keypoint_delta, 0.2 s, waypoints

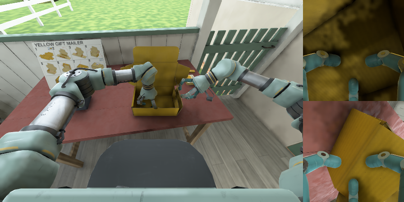R 171 418 416, -72 69 0, -69 -72 0, 46, tips 0 -31 132, 27 15 133, -27 15 133. L -12 509 416, 3 100 0, -100 3 -1, 46, tips 0 30 132, 28 -16 132, -27 -16 132. Base. Head 0 49. Camera 512, 0 75 66, 100 0 0

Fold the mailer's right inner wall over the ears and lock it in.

R457495501518512499504512499t500500500i500501500m500500500 L500508499492500500507499501t500502502i505493504m499500500 B500500500 E500499
